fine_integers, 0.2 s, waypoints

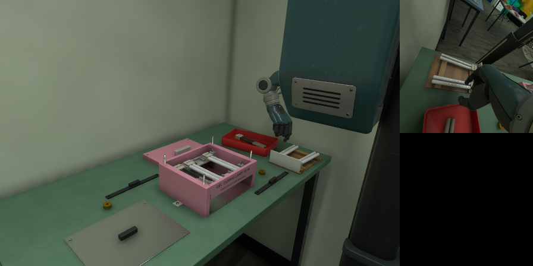R 337 -475 887, 5 -13 -99, -92 39 -10, 20, tips 15 22 124, 15 72 125, 7 43 74, -10 40 66, -21 39 59. Camera -114 592 1322, 60 -71 -36, -76 -65 3
33697,-47460,88706,17039,-25949,2145,2031,1539,2221,12408,1490,7173,12517,650,4332,7366,-955,3994,6606,-2124,3874,5936

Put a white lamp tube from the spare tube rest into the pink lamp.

30852,-47270,87106,20087,-22760,2083,2036,1535,2154,12385,1570,7133,12517,647,4340,7314,-957,3998,6622,-2103,3871,5953
